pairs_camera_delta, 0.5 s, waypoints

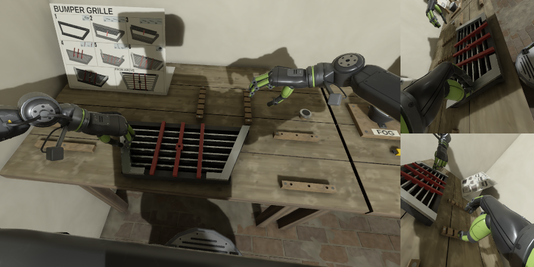R 199 -115 605, -40 41 82, -87 -45 -19, 56, tips 15 11 124, 23 82 125, 6 82 125, -10 40 66, -22 39 60. L -237 31 575, -1 49 87, -96 25 -15, 2, tips 15 -38 124, 24 -55 125, 6 -55 125, -10 -40 66, -21 -39 60. Base. Head 6 55. Camera 544, 0 -57 -82

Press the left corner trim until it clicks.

R: position x=+20 y=+0 z=+6 rotation rx=-0.1 ry=+1.9 rz=-2.6 thumb thumb_x=+0 thumb_y=+0 thumb_z=+0 index index_x=+0 index_y=+0 index_z=+0 middle middle_x=+0 middle_y=+0 middle_z=+0 ring ring_x=+0 ring_y=+0 ring_z=+0 little little_x=+0 little_y=+0 little_z=+0 | L: position x=-4 y=+0 z=+1 rotation rx=-0.7 ry=-0.3 rz=+0.5 grip=+23 thumb thumb_x=+1 thumb_y=+14 thumb_z=+0 index index_x=+1 index_y=-16 index_z=+1 middle middle_x=+0 middle_y=-11 middle_z=+0 ring ring_x=+0 ring_y=+0 ring_z=+0 little little_x=+0 little_y=+0 little_z=+0 | base forward=+0 left=+0 turn_left=+0.0
